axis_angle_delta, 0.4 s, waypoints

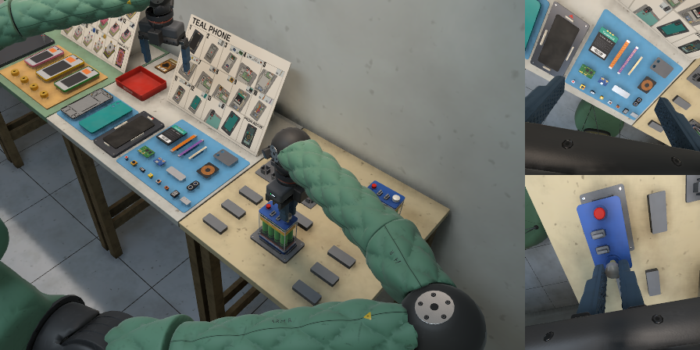R 585 -393 941, 0 0 -100, 93 -36 0, 17. L 846 57 1096, 0 0 -100, 0 -100 0, 110. Camera -188 -636 1882, 65 26 -71, 37 -93 0

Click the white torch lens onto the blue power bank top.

right position: 0.0 0.0 -1.5; rotation: -0.87 0.48 -0.09 0.3; gripper: 1.0
left position: 0.1 0.0 -0.1
